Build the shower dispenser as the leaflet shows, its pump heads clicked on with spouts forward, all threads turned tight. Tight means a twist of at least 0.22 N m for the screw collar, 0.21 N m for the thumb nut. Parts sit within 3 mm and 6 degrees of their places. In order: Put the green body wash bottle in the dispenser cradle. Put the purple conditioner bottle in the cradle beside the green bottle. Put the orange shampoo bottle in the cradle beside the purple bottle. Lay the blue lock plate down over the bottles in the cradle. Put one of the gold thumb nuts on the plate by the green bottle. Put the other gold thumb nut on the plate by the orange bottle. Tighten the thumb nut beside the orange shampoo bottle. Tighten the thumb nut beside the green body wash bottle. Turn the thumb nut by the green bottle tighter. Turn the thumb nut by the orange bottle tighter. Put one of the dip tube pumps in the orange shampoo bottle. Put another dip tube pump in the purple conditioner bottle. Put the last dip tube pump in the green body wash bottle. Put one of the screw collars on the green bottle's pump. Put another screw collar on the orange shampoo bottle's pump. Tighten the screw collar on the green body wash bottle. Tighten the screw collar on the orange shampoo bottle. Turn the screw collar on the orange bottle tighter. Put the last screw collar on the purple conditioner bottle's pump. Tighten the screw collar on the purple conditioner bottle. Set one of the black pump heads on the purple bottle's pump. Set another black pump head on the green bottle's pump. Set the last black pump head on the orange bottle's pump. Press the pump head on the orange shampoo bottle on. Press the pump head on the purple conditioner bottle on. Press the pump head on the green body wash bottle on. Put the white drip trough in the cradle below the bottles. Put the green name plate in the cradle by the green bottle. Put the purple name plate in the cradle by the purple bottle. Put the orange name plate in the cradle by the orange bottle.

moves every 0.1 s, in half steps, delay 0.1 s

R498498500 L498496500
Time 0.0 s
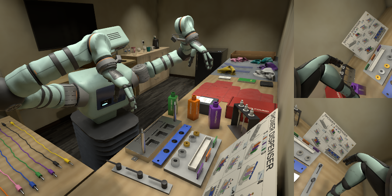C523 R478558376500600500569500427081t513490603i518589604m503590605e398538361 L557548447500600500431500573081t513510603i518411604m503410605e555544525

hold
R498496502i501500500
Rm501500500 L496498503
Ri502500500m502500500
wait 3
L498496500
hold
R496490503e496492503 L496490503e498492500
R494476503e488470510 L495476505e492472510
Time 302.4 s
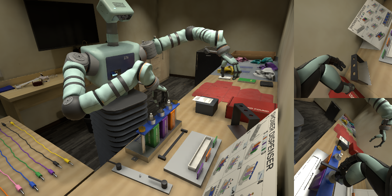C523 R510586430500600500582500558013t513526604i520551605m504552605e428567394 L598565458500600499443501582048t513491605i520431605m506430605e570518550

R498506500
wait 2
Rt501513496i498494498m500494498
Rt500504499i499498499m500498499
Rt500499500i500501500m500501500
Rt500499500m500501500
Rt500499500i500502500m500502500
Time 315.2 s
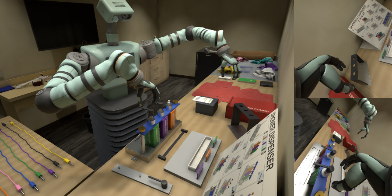C523 R496572406500600500590501543046t513510604i520569605m505568605e410556388 L598565458500600499443501582048t513491605i520431605m506430605e570517550

R473474444500536500500
R476472446500536500500
R476472446500536500500
R476474446500534500500
R476474446500534500500
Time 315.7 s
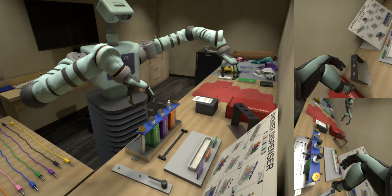C523 R489565390500600500600500509046t513510604i520569605m505568605e400550388 L598565458500600499443501582048t513491605i520431605m506430605e570517550

R473474444498536500500
R473474444498536500500
R476472446500536500500
R476472448500536500500
R476474446498536500500
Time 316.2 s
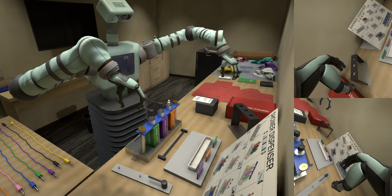C523 R483558374500600501597500475046t513510604i520569605m505568605e393543388 L598565458500600499443501582048t513491605i520431605m506430605e570517550

R476472446498536500500e496486501
R476472448500536500500
R476474446500534500500
R474474448498534500500
R477474451498534500500
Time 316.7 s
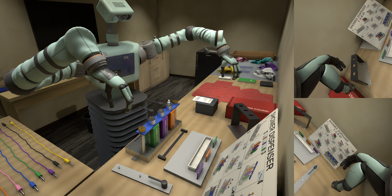C523 R476552359500600501583501444046t513510604i520569605m505568605e391538389 L598565458500600499443501582048t513491605i520431605m506430605e570517550

R482480461498526500500
R487486474498518500500
R492490489
hold
hold
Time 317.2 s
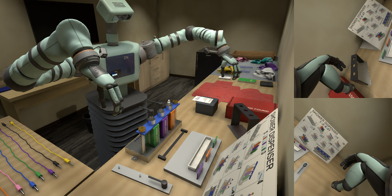C523 R473548351500600500571500430046t513510604i520569605m505568605e392534389 L598565458500600499443501582048t513491605i520431605m506430605e570517550

R498498502
L498498500
R500508500e504508497 L498508500e505520493
R500524500502500500500e503520495 L500524500502500502500e509544494
R500538500e501534494 L502538500e513564493
R502548500e499538492 L502546500e514566497
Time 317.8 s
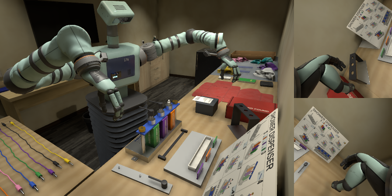C523 R473552350500600501571501430046t513510604i520569605m505568605e391536388 L598570457499600500443499582048t513491605i520431605m506430605e571522550

R500554500e497542493 L498554500e512566498
R498542500e499538492 L496544503e512558498
R498530502500500500500e502534491 L498530502e510548498
R496532503e502534491 L498532502e509550496
R496538503e500538492 L498536502e511554496
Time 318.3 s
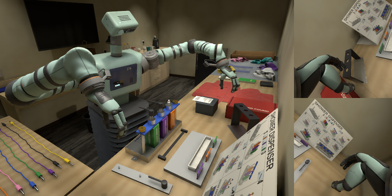C523 R473566350499600501571501430046t513510604i520569605m505568605e390546386 L599583457499600500443499582048t513491605i520431605m506430605e574538550

R498530502e502534491 L498530500e509546496
R498526502e502532491 L498528502e507546497
R497528505e502538491 L497528505e509556496
R497520505e502534491 L496518503e510550498
R495504505500500498500e501520496 L497504505498500498500e506534499
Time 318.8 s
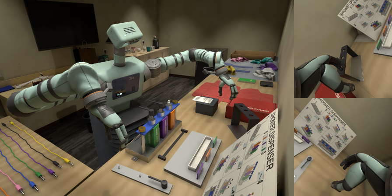C523 R473576350499600501571501430046t513510604i520569605m505568605e389558384 L598593457499600500443499582048t513491605i520431605m506430605e577555551

R494494503e502506498
R497492505 L497494505
hold
hold
R500504500
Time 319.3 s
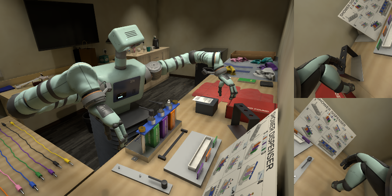C523 R473575351500600501571500430046t513510604i520569605m505568605e389558384 L598592458500600499443501582048t513491605i520431605m506430605e577556551

R504506501498494500500
R511510504498484500500
R518516509500476500500
R524522510500468500500
R526524507500466500500
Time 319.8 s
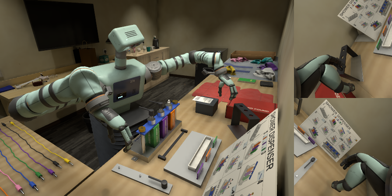C523 R476578352500600500580500441046t513510604i520569605m505568605e390560384 L598592458500600499443501582048t513491605i520431605m506430605e577557551

R528526509500464500500
R528526509500464500500
R528524509500464498500
R526524509500464498500
R526524509500466500500
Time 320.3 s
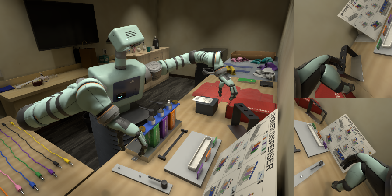C523 R484586354500600500596500472046t513510604i520569605m505568605e396567381 L598592458500600499443501582048t513491605i520431605m506430605e577557551

R529524511500466500500
R529524511500464500500
R528524509500464500500
R528524509500464500500
R526524509500464500500
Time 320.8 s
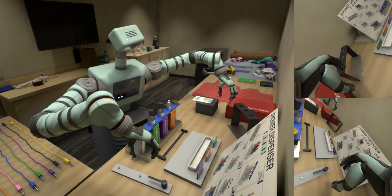C523 R492593356500600500600500506046t513510604i520569605m505568605e405575379 L598592458500600499443501582048t513491605i520431605m506430605e577557551

R526524509500466500500
R526524509498466500500
R526524509498466498500
R528524509500464498500
R529524511500464500500
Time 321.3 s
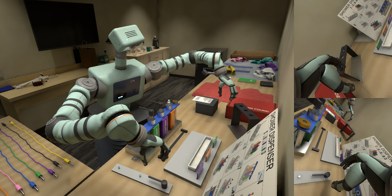C523 R500601358500600500592500539046t513510604i520569605m505568605e417580378 L598592458500600499443501582048t513491605i520431605m506430605e577557551

R527524511500466500500
R524526508498468500500
R518540507498474500500
R511550506500484500500
R504548501500494500500
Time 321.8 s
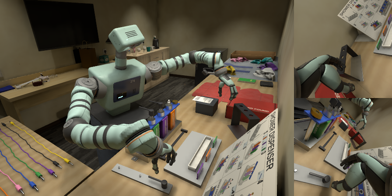C523 R507611360500600500576500564046t513510604i520569605m505568605e431583380 L598593458500600499443501582048t513491605i520431605m506430605e577557551

R498538500
R496520503
R496504503
hold
hold
R498518500500498500500t500506500i500495500m500495500
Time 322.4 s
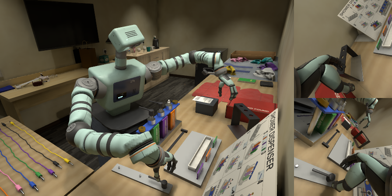C523 R508618360500600500576500565046t513510604i520569605m505568605e432588382 L598592458500600499443501582048t513491605i520431605m506430605e577557551

R496538501
R496542501500498500500i500495500m500495500
R496538501t500504500i500495500m500495500
R496528503t500504500i500495500m500495500
R496516503t500504500i500495500m500495500
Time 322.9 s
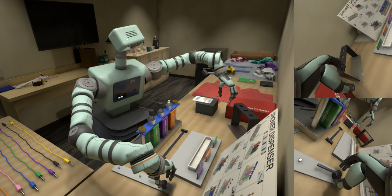C523 R508627360500600500575500567034t513516604i520563605m505563605e433592383 L598593458500600499443501582048t513491605i520431605m506430605e577557551

R498506500t500504500i500496500m500495500
Rt500504500i500495500m500495500
R498496502t500504500i500496500m500495500
Rt500504500i500495500m500495500
Rt500504500i500495500m500495500
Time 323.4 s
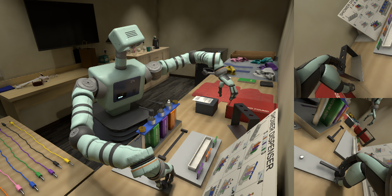C523 R508630360500600500575500567020t513522605i520555605m505554605e433593383 L598593458500600499443501582048t513491605i520431605m506430605e577557551

Rt499500500i500495500m500494500
Rt500503499i500499500m500498499
R498494500t500510498i499497499m500496498
R496478501t501517495i499495498m500495497
R496456503t501518494i499494497m500493496
